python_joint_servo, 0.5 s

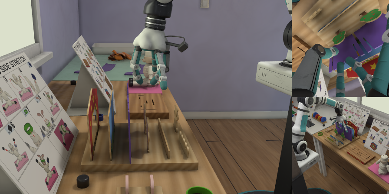R joints -4 22 101 -2 49 14, 626 36 195, 14 -2 -99, 98 -14 14, 25, tips 0 -21 147, 112 -36 129, 12 17 147, -12 17 147, -112 -36 129. Torso joints 595. Base. Camera 812 851 399, -21 -93 -30, -98 22 2
arm.servo_j([-0.075, 0.391, 1.757, -0.037, 0.855, 0.239])
arm.gripper.move(0.025)
arm.move_thumb(0.000, -0.021, 0.147)
arm.move_index(0.112, -0.036, 0.129)
arm.move_middle(0.012, 0.017, 0.147)
arm.move_ring(-0.012, 0.017, 0.147)
arm.move_little(-0.112, -0.036, 0.129)
torso.move(0.595)
base.move(0.000, 0.000, 0.000)

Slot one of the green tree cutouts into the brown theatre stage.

arm.servo_j([-0.085, 0.494, 1.788, -0.047, 0.723, 0.269])
arm.move_thumb(0.000, -0.020, 0.146)
arm.move_middle(0.012, 0.016, 0.146)
arm.move_ring(-0.012, 0.016, 0.146)
